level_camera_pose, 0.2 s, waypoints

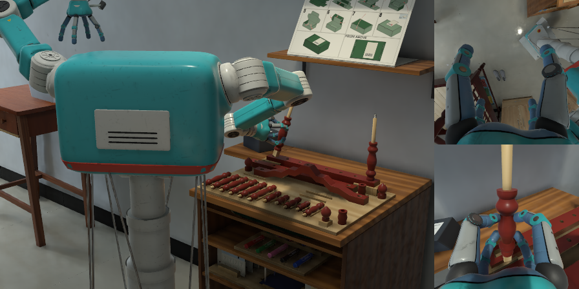R 231 590 2043, 86 24 45, 10 78 -62, 35, tips 0 -22 123, 23 0 123, 0 26 122, -25 0 123. L -463 242 2004, 0 100 0, 99 0 -11, 126, tips 0 73 123, 73 0 123, 0 -73 123, -73 0 123. Base. Camera 746, 0 30 95, 100 1 0
R558647761586524545510578438035t500500500i500500500m500500500r500500500 L384560751500600500599500489126t500500500i500500500m500500500r500500500 B500500500

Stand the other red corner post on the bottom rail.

R555647765584513553526575440020t500512495i481502491m499480492r520502491
